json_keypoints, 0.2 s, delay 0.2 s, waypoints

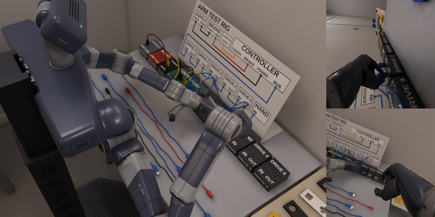R 384 -338 313, 0 34 -94, 100 1 0, 15, tips 15 26 124, 15 68 125, 7 43 74, -10 41 66, -22 39 60. L 555 -156 70, 75 -9 -65, -1 99 -15, 1, tips 14 -37 123, 16 -60 125, 7 -45 63, -10 -43 56, -22 -42 51. Base. Camera -115 -774 1117, 35 57 -74, 85 -53 0
{"right": {"points": [384.3, -379.3, 426.1, 366.7, -338.6, 313.3, 401.5, -338.4, 313.3], "thumb": [14.7, 25.6, 124.2], "index": [14.9, 68.0, 125.2], "middle": [6.7, 42.8, 73.8], "ring": [-9.8, 40.7, 65.7], "little": [-21.5, 39.5, 59.6]}, "left": {"points": [465.0, -145.1, 148.2, 554.9, -145.9, 68.1, 555.1, -166.8, 71.2], "thumb": [13.5, -36.6, 123.2], "index": [15.7, -60.4, 125.3], "middle": [6.6, -45.1, 63.1], "ring": [-9.9, -43.0, 56.2], "little": [-22.1, -42.2, 51.2]}, "base": [0.0, 0.0, 0.000]}

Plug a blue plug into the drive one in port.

{"right": {"points": [385.1, -378.7, 426.5, 366.8, -338.4, 313.5, 402.2, -337.9, 313.5], "thumb": [15.0, 25.4, 124.2], "index": [14.7, 68.3, 126.1], "middle": [6.6, 43.0, 73.7], "ring": [-9.9, 40.7, 65.3], "little": [-21.3, 39.5, 59.7]}, "left": {"points": [467.3, -137.1, 130.9, 556.3, -140.4, 49.8, 556.6, -160.1, 53.5], "thumb": [22.0, -70.0, 105.5], "index": [23.4, -24.6, 105.5], "middle": [6.6, -44.2, 63.6], "ring": [-10.0, -43.2, 56.1], "little": [-21.8, -42.2, 51.2]}, "base": [0.3, -0.4, 0.000]}
